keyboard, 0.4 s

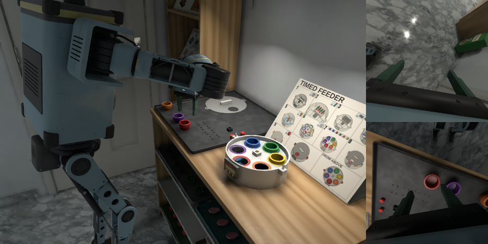R 12 549 1131, 0 100 -2, -83 1 56, 68. L -631 996 1255, -59 76 -27, -76 -41 50, 110. Base. Camera 1454, -1 47 88, 100 1 0

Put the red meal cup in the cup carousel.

R> a8 f29 w8 e2
